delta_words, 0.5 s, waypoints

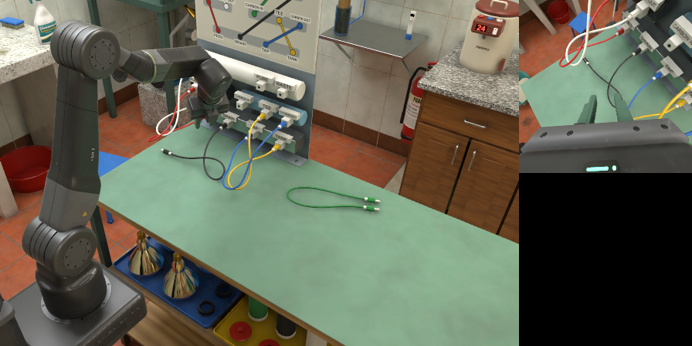R -152 767 1258, -20 87 45, 91 0 41, 32. Base. Camera 979, 1 60 80, 100 -2 0

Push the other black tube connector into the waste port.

R left 100 down 95 away 93 tipaway 1 ccw 28 tipleft 1
